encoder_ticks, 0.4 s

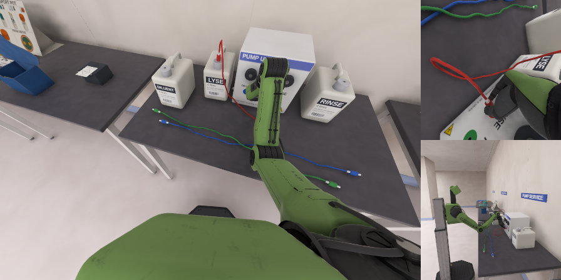R joints 43 -1 88 -103 -94, 650 -195 93, 43 -59 -69, 23 80 -55, 4, tips 15 34 124, 16 62 126, 6 45 62, -10 43 56. Torso joints 607. Base. Head 4 58. Camera 118 5 548, 53 4 -85, 7 -100 0
2543,2038,3053,874,974,4,15,34,124,16,62,126,6,45,62,-10,43,56,607,0,0,2048,2094,2707

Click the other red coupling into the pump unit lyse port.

2546,2039,3045,880,974,0,18,58,114,19,38,116,6,45,63,-10,42,56,608,0,0,2048,2094,2707
